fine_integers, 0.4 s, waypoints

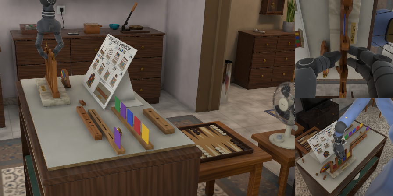R 559 8 204, -2 2 -100, -100 3 2, 12, tips 0 -17 176, 15 16 178, -15 17 178. Base. Camera 349 -1748 610, 36 87 -34, 93 -37 4
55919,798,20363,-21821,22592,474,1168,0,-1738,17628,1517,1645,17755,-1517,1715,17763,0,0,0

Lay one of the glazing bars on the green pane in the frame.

55961,816,16596,-21811,22574,478,0,0,-1057,17393,1517,1063,17527,-1517,1250,17602,3,73,3
